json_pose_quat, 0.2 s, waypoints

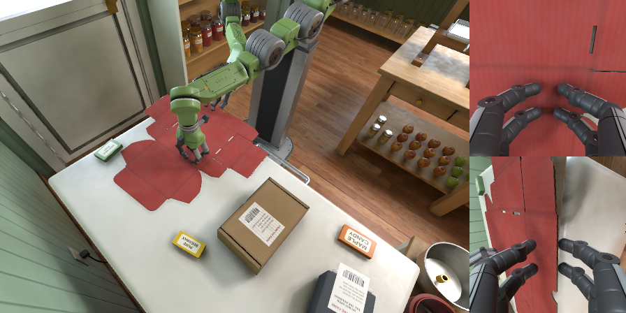R 417 -53 894, 77 -1 -64, -64 0 -77, 28, tips 18 -22 147, 18 22 147, -18 22 147, -18 -22 147. L 666 57 906, 1 1 -100, 1 100 1, 20, tips 19 20 145, 18 -16 144, -18 -16 145, -18 16 145. Base. Camera 1022 452 1623, -50 -31 -81, -58 81 5
{"right": {"position": [0.417, -0.053, 0.894], "rotation": [0.296, -0.638, 0.644, -0.302], "gripper": 0.028, "thumb": [0.018, -0.022, 0.147], "index": [0.018, 0.022, 0.147], "middle": [-0.018, 0.022, 0.147], "ring": [-0.018, -0.022, 0.147]}, "left": {"position": [0.666, 0.057, 0.906], "rotation": [0.003, 0.005, 1.000, 0.003], "gripper": 0.020, "thumb": [0.019, 0.020, 0.145], "index": [0.018, -0.016, 0.144], "middle": [-0.018, -0.016, 0.145], "ring": [-0.018, 0.016, 0.145]}, "base": [0.000, 0.000, 0.000]}

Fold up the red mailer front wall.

{"right": {"position": [0.420, -0.052, 0.893], "rotation": [0.297, -0.639, 0.645, -0.295], "gripper": 0.021, "thumb": [0.018, -0.018, 0.147], "index": [0.018, 0.018, 0.147], "middle": [-0.018, 0.018, 0.147], "ring": [-0.018, -0.018, 0.147]}, "left": {"position": [0.665, 0.056, 0.890], "rotation": [-0.001, 0.000, 1.000, 0.001], "gripper": 0.014, "thumb": [0.019, 0.017, 0.145], "index": [0.018, -0.015, 0.145], "middle": [-0.018, -0.015, 0.145], "ring": [-0.018, 0.014, 0.145]}, "base": [0.001, 0.000, 0.000]}
